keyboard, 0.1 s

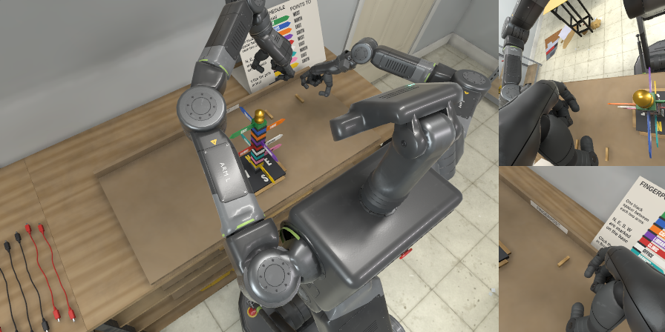R 235 826 833, -18 95 -25, -82 0 58, 25, tips 16 19 106, 16 75 108, 6 43 74, -10 40 66, -21 39 60. L 64 620 689, -12 98 16, -93 -16 33, 25, tips 17 -19 106, 16 -74 108, 7 -44 72, -10 -41 63, -21 -40 57. Base. Camera 1004, 1 85 53, 100 -1 0

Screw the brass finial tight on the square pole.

L> x1 middle -1 -1 1 ring 0 0 1
